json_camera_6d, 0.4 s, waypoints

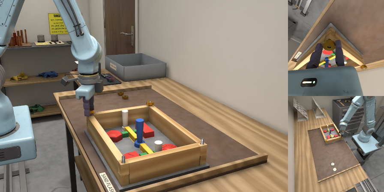R -179 39 956, 0 95 32, 12 -32 94, 36. Base. Camera 445, 1 -95 -32
{"arm": {"position": [-0.179, 0.039, 0.956], "rotation": [-0.993, -0.039, 0.113, 0.119, -0.322, 0.939], "gripper": 0.036}, "base": [0.000, 0.000, 0.000]}

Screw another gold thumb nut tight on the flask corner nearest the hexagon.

{"arm": {"position": [-0.193, 0.041, 0.952], "rotation": [-0.698, 0.228, -0.679, -0.716, -0.225, 0.661], "gripper": 0.036}, "base": [0.000, 0.000, 0.000]}
